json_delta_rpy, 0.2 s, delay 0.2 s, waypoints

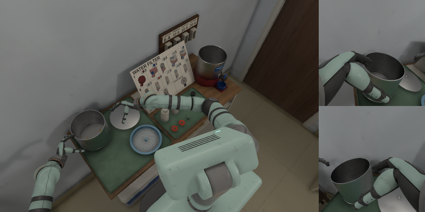R 552 -39 997, -2 82 -58, 100 2 0, 81, tips 13 -10 103, 18 88 105, 4 90 105. L 548 189 997, 1 -82 -57, -100 -1 0, 81, tips 13 11 103, 18 -89 104, 3 -90 105. Base. Camera 18 142 1870, 42 -36 -83, -65 -76 0

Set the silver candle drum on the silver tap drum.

{"right": {"position": {"x": 0.3, "y": -2.0, "z": -0.4}, "rotation": {"roll": -0.1, "pitch": -0.5, "yaw": 0.3}, "thumb": {"thumb_x": 0.1, "thumb_y": 0.3, "thumb_z": 0.3}, "index": {"index_x": 0.0, "index_y": 0.8, "index_z": 0.0}, "middle": {"middle_x": 0.0, "middle_y": -0.3, "middle_z": -0.1}}, "left": {"position": {"x": 0.1, "y": -2.0, "z": 0.3}, "rotation": {"roll": 0.6, "pitch": -0.1, "yaw": 0.0}, "thumb": {"thumb_x": -0.6, "thumb_y": 0.4, "thumb_z": 0.1}, "middle": {"middle_x": 0.0, "middle_y": 0.8, "middle_z": -0.3}}, "base": {"forward": 0.3, "left": 17.9, "turn_left": -0.1}}
